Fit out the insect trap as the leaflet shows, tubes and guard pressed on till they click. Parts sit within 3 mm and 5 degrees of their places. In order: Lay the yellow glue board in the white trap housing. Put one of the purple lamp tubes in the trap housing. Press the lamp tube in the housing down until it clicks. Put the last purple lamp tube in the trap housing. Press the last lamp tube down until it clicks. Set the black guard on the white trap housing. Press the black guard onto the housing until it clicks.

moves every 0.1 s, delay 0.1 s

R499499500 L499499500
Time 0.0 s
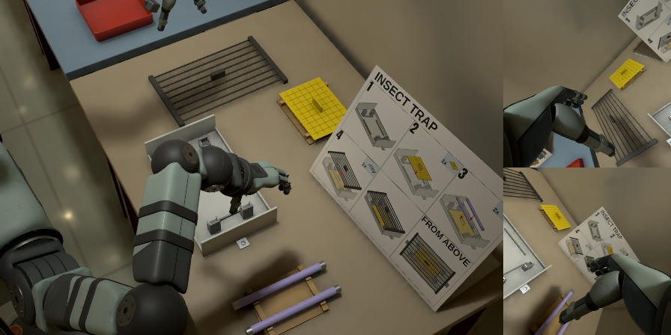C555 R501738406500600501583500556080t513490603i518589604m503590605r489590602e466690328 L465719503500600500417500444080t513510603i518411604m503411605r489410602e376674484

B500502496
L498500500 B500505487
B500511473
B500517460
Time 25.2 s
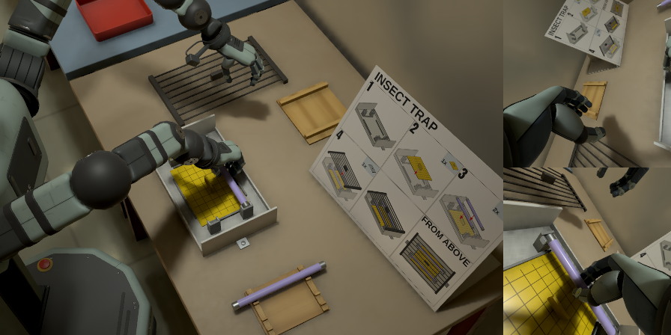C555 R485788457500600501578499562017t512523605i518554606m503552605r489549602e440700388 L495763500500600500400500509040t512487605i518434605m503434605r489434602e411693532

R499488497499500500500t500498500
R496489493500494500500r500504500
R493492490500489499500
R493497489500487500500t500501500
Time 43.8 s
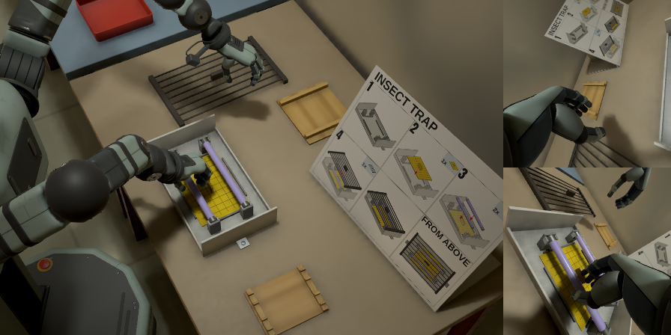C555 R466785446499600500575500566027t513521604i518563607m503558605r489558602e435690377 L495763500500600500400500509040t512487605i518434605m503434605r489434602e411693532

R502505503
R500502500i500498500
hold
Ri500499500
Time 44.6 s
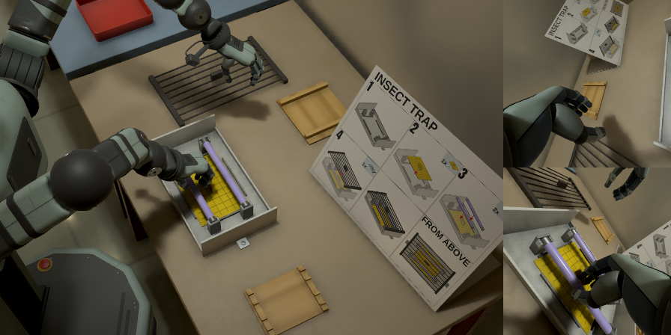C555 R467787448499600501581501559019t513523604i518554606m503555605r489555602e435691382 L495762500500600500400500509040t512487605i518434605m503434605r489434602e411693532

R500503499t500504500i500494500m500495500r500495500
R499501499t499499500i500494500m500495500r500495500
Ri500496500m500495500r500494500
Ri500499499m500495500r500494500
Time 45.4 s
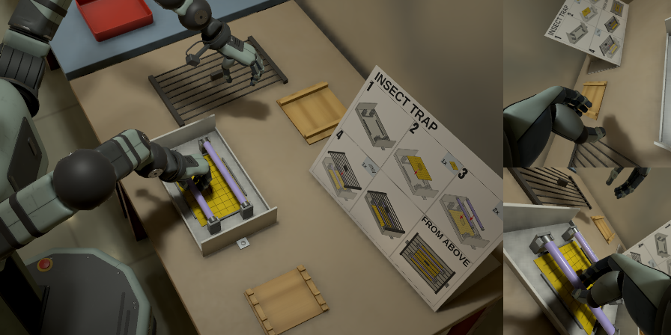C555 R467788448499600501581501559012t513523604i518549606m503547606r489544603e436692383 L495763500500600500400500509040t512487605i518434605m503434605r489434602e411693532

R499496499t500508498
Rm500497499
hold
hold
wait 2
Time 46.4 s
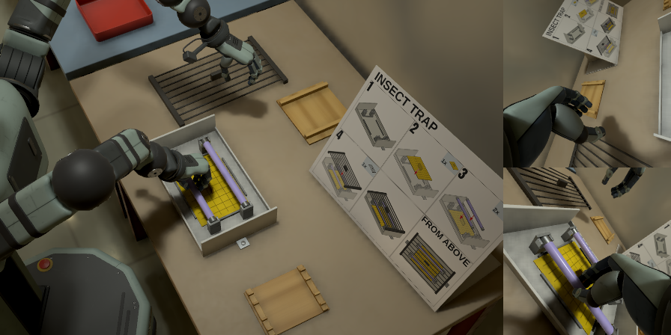C555 R467788448499600501581500559012t513523604i517549606m503548606r489544603e435692383 L493764503500600500401500516039t512487605i518435605m503435605r489435602e409695535

R499490499t500499500i500501500m500501500r500501500 L487509522500515500500
R499481498t500498500m500502500r500502500 L487509522500517500500
R500472493500501500500t500495500i500506500m500507500r500507500 L487509520500518499500
R501469486500502499500t500492500i500510499m500511500r500511499 L489508519500518499500e490518512
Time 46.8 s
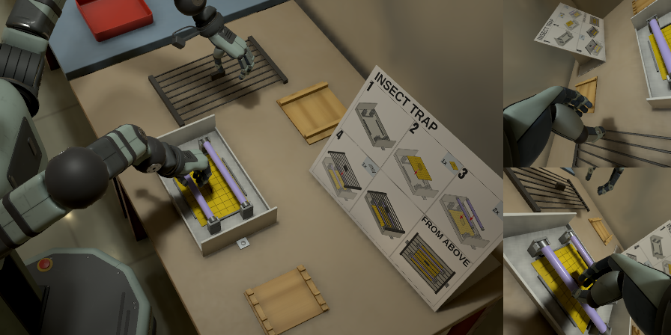C555 R467783448499600501581501559015t513522604i517551606m503549606r489546603e434690382 L489768513500600500407500538039t513486605i518435605m503435605r489435602e402702542

R502475472500505500500t500490500i500512499m500513500r500513499 L490508517500518500500
R504482458500507500500t500490500i500511499m500512500r500515499 L490507516500518501500
R505488450500507500500t500494500r500511500e491493459 L491506515500518500500
R505490449500507500500t500498500r500507500e491496459 L492505513500518500500
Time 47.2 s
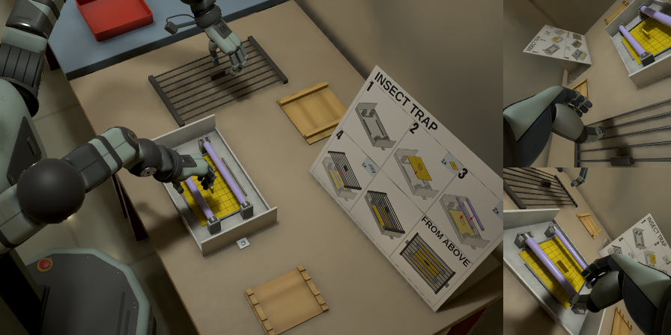C555 R469773435500600501585500553039t513512604i517563605m503564606r489562602e428683371 L485772521500600499420500560039t513486605i518435605m503435605r489435602e399707546

R505491449500508500500t500501500m501501500e488498460 L492505513500518500500
R505491449500508500500t500502500e485498461 L492505513501518500500
R504492449499508500500t500502500e484500461 L492505513501517500500
R505491449499508500500 L492504512500517500500
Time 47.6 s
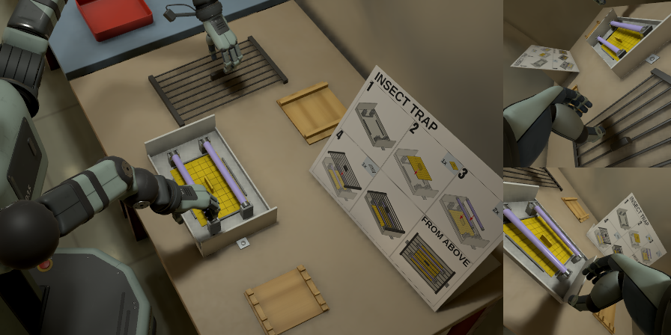C555 R471769413500600501590500543041t513512604i517566605m504566606r489566602e422681353 L482774527500600500439500579039t513486605i518435605m503435605r489435602e401708545

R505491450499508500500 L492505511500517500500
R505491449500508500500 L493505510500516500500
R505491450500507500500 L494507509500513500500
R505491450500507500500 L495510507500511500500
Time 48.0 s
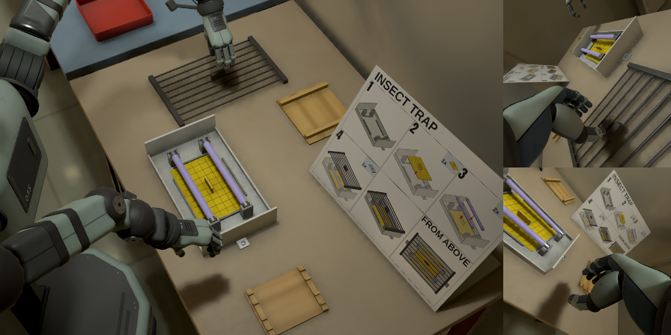C555 R473766392500600501595500532040t513513604i517566605m504566606r489566602e413682338 L480777532500600500459500591039t513486605i518435605m503435605r489435602e406706543

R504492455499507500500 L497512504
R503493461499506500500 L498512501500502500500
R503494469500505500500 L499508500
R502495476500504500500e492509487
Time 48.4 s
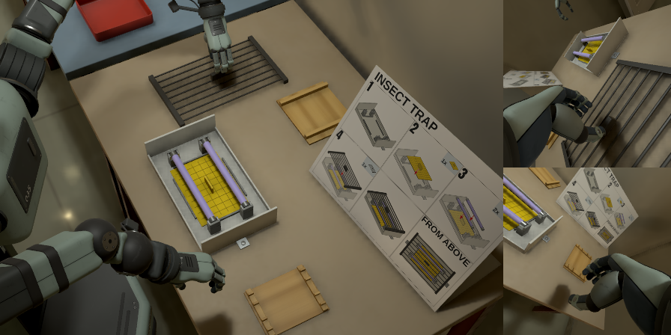C555 R474763374500600500597500523040t513513604i517566605m504566606r489566602e404686326 L479782533500600499467500594039t513486605i518435605m503435605r489435602e409707542

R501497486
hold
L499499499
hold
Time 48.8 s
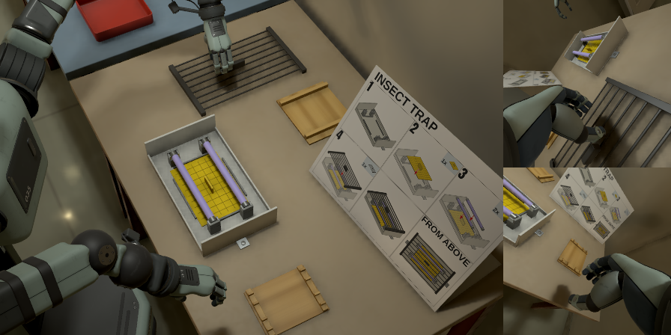C555 R475762369500600500598500521040t513513604i517566605m504566606r489566602e401688322 L479782533500600500467500594039t513486605i518435605m503435605r489435602e409708542

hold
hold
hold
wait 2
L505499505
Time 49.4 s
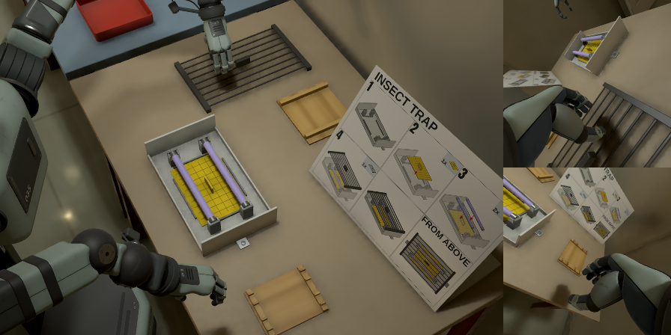C555 R475762369500600500598500521040t513513604i517566605m504566606r489566602e401688322 L479782533500600499467500594039t513486605i518435605m503435605r489435602e409708542

L513499511
R500500500 L520499516501500500500
L523499519
L523498519
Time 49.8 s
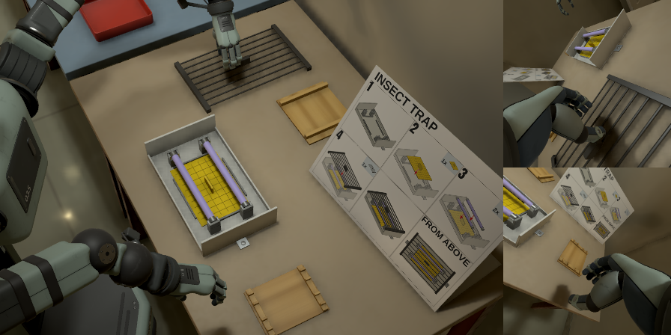C555 R475762370500600500598500521040t513513604i517566605m504566606r489566602e401688322 L485782538500600500467500594039t513486605i518435605m503435605r489435602e415710539

L520498517
L515498513
R498499499 L510499509
L505499504
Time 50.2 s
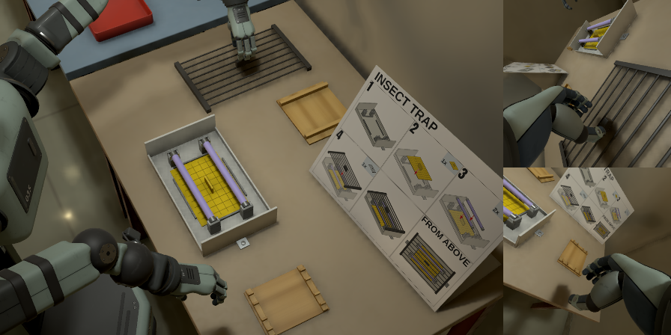C555 R475762370500600500598500521040t513513604i517566605m504566606r489566602e401688322 L494782545499600500467500594039t513486605i518435605m503435605r489435602e426717534

hold
hold
hold
L499507499500499499500t500496500i500503500m500503500r500504500
L500515500t500495500i500505500m500505500r500505500
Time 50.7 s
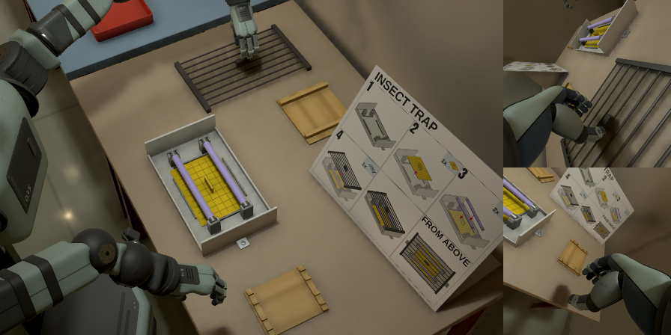C555 R475762370500600500598500521040t513513604i517566605m504566606r489566602e401688322 L495782546500600500467500594039t513486605i518435605m503435605r489435602e428719533

L500520500t500495500r500505500
L499521500t500495500i500504500m500505500r500506500
L499517500t500495500i500504500m500504500r500505500
L499512499t500495500i500504500m500504500r500506500
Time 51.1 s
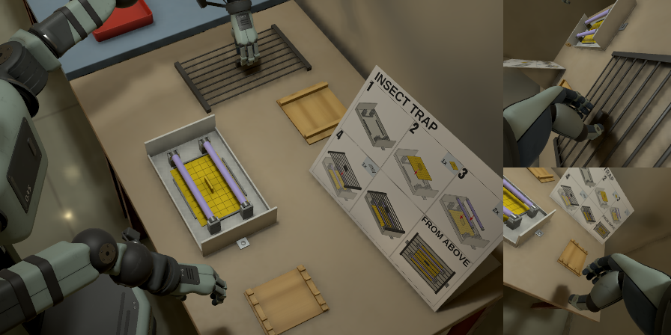C555 R475762370500600500598500521040t513513604i517566605m504566606r489566602e401688322 L495790546500600500466500594029t513481605i518440605m503440605r489440602e428724534

Lt500495500i500504500m500505500r500506500
L498501499t500495500i500504500m500505500r500506500
Lt500495500i500504500m500505500r500506500
Lt500495500i500504500m500505500r500506500
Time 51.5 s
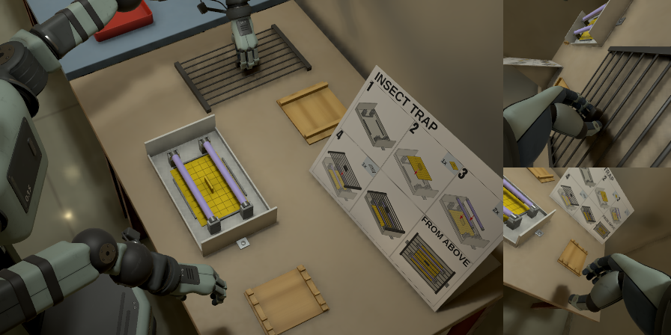C555 R475762370500600500598500521040t513513604i517566605m504566606r489566602e401688322 L495793546500600500466500594018t513476605i518445605m504446605r489448602e429726534

Lt500495500i500504500m500505500r500506500
Lt500494500i500505500m500505500r500506500
Lt500500499i500505500m500505500r500505500
Lt500494498i500502499m500501499r500502499
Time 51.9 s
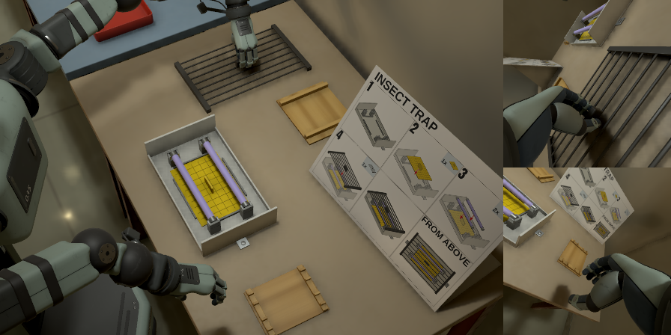C555 R475762370500600500598500521040t513513604i517566605m504566606r489566602e401688322 L495793546500600500466500594009t513472605i518449605m503451605r489454603e429727534

Lt501485494i500505497m500502498
Lt502475490i499508496m500503497r500499499
Lt502475490i499511496m500505498r501502499
Lt502477491r501505498
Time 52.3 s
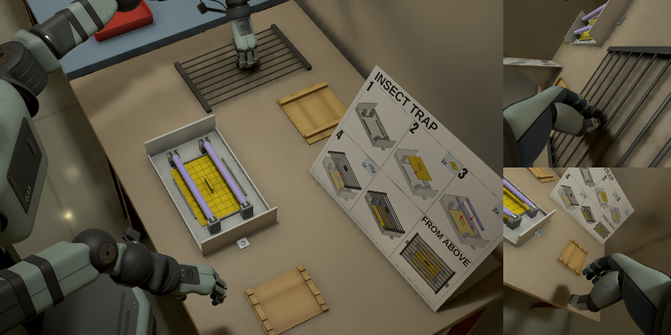C555 R475762370500600500598500521040t513513604i517566605m504566606r489566602e401688322 L495793546500600500466500594007t513470604i517450605m503451605r489453603e429727534

Lt502479491m501507497
Li500512495
L499497499
L499488499
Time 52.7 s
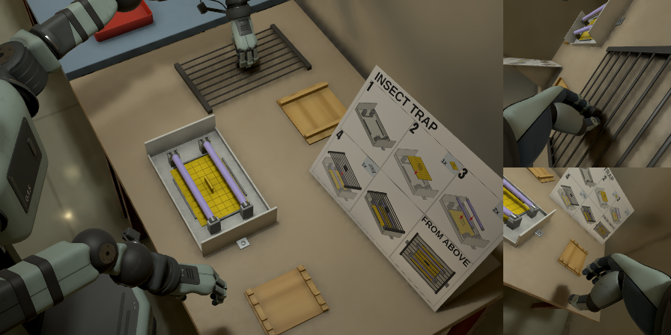C555 R475762370500600500598500521040t513513604i517566605m504566606r489566602e401688322 L495793546500600500466500594006t513470604i518450605m504452605r489454603e429727534

L499478498501499500500
L498467495501498499500
L497460491500497499500
L496462480500492499500
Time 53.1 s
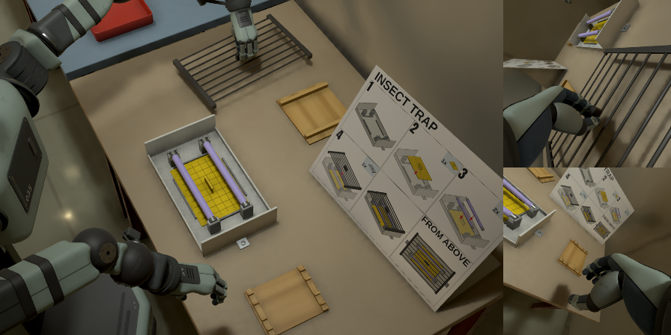C555 R475762370500600500598500521040t513513604i517566605m504566606r489566602e401688322 L495784545501600501464500593006t514470604i518449605m504452605r489455602e427721534

L494469469500486500500
L492481462500483499500e467478513
L491490459500482499500t500478491e468492516
L491495458501483499500e472501515
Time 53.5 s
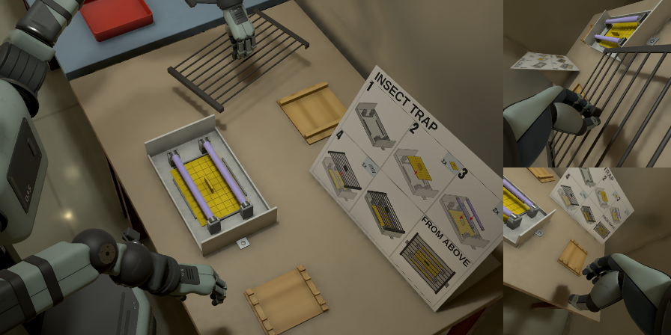C555 R475762369500600500598500521040t513513604i517566605m504566606r489566602e401688322 L493774532502600501446501584006t514470604i518449605m504452605r489455602e415708538

L492495458501483499500e478503512
L493495459500482498500e483503509
L493495459500482498500
L492495458500482498500
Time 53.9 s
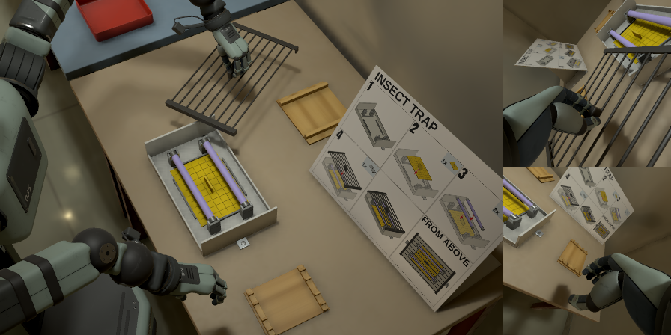C555 R475762370500600500598500521040t513513604i517566605m504566606r489566602e401688322 L489772516503600502426501568006t514470605i518449605m504452605r489455602e405708544

L492495458500482498500
L492496460500482499500
L492495460500483499500t499478490
L492495459500482499500
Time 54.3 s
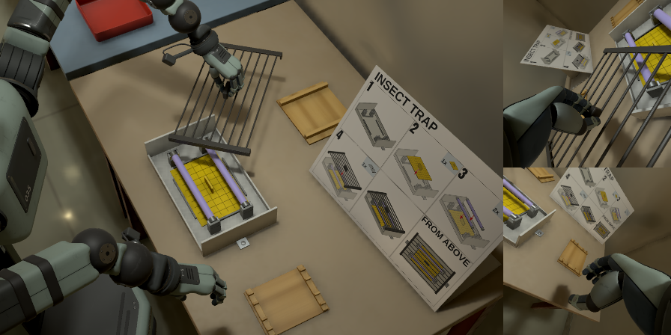C555 R475762370500600500598500521040t513513604i517566605m504566606r489566602e401688322 L486771499504600503411502546006t514470605i518449605m504452605r489455602e404706544

L493495459501482499500
L493496459500482498500
L492496459500482498500e528472459
L492496459500481499500e529472450
